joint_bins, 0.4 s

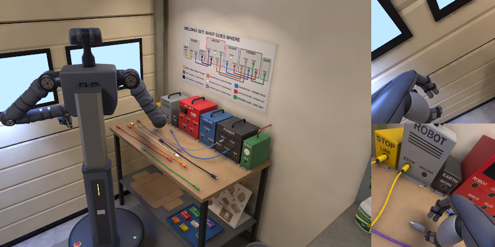R joints -4 31 -10 98 -6 -75 88, 457 -409 882, 15 7 -99, 40 -92 0, 23, tips 15 28 124, 24 66 125, 6 66 125, -10 40 66, -21 39 59. L joints -5 53 -61 143 -24 -93 104, 288 200 986, 16 -11 -98, -86 -50 -9, 23, tips 15 -27 125, 24 -66 126, 7 -66 125, -10 -40 66, -22 -40 59. Torso joints 883. Base. Camera -1672 -211 1938, 88 -18 -44, -19 -98 3

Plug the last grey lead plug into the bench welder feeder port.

135 118 120 95 117 149 131 62 128 128 128 128 128 128 128 128 128 128 128 128 128 128 128 128 128 128 128 127 128 128 64 128 128 128 128 128 128 128 128 128 128 128 128 128 128 128 128 128 128 128
